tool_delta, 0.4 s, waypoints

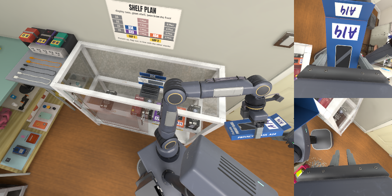R 651 715 138, -14 97 22, 85 0 53, 23. L 479 636 162, 27 81 -52, -11 -51 -86, 91. Base. Camera 1949, -1 90 45, 100 1 0

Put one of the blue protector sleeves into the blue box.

R498501500500500500500 L502501501500500500492 B480528538
